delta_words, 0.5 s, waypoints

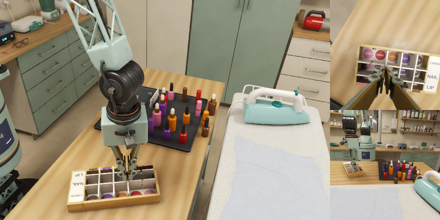R -89 669 578, 0 100 0, -99 0 -16, 2. Camera 729, 2 58 81, 100 -4 0

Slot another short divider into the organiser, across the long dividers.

R tipaway 0 open 13
